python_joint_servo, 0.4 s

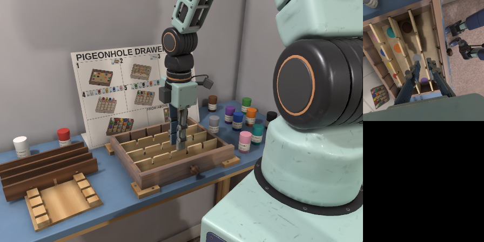R joints 35 35 15 120 -19 27 -77, 415 -159 80, 1 0 -100, -94 33 -1, 24. Torso joints 405. Camera -44 377 489, 57 -69 -44, -76 -65 2
arm.servo_j([0.615, 0.607, 0.261, 2.096, -0.332, 0.466, -1.338])
arm.gripper.move(0.024)
torso.move(0.405)

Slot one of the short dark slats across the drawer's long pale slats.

arm.servo_j([0.474, 0.546, 0.323, 2.020, -0.282, 0.618, -1.224])
